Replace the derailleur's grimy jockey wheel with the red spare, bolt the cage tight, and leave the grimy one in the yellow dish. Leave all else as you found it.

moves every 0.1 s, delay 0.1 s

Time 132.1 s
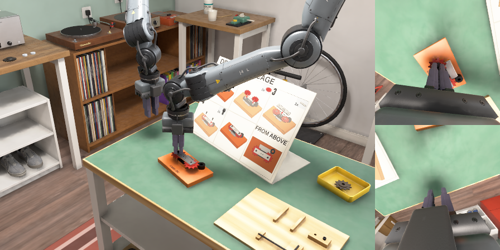C529 R469651540500600500420500440020e459526590 L494662497500600500599500484006e572568474

L499500500500559500500e480491480
L499500500500559500500
L499500500500558501500
L499500500500559501500
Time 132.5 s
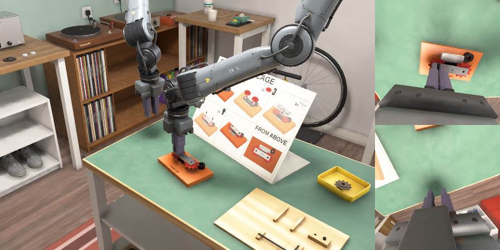C529 R469651540500600500420500440020e459526590 L494662497500600500549500413006e564564466

L499500500500559500500
L500500500500558500500e475484489
L500500500500558501500
L500500500500559500500
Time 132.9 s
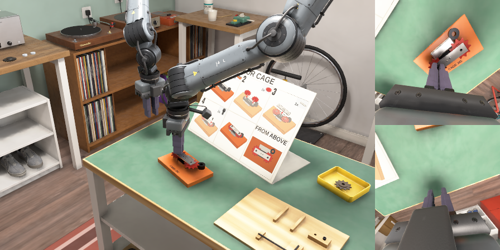C529 R469651540500600500420500440020e459526590 L494662497500600501464501407006e554558460

L499500500499559500500
L499500500500558501500
L499500500500558501500
L499500500500558500500
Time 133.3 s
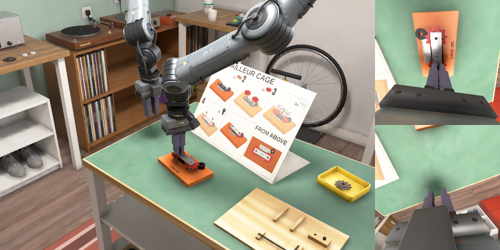C529 R469651540500600500420500440020e459526590 L494662497500600501404500471006e546552458

L499500500500558500500
L499500500500558501500
L499500500500558501500
L499500500500558501500e483483504
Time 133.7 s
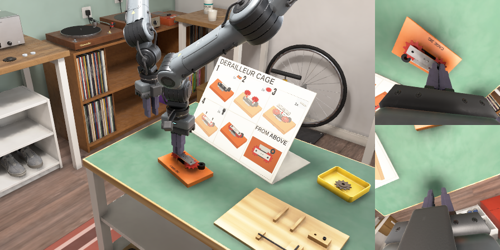C529 R469651540500600500420500440020e459526590 L494662497500600501417500556006e539546459

L499500500500558501500
L500500499500558501500e492492502
L500500499500557501500e498498499
L500500499500548500500e499500500
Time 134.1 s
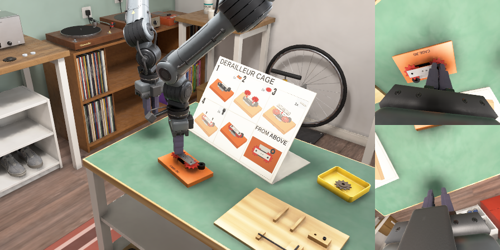C529 R469651540500600500420500440020e459526590 L494662497500600501492499600007e533540460

L500500499500536500500
L500500499500520500500
hold
hold
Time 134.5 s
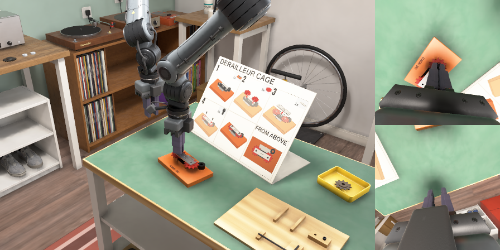C529 R469651540500600500420500440020e459526590 L494662497500600501546499589006e532539460

L500500499499500500510
hold
hold
hold
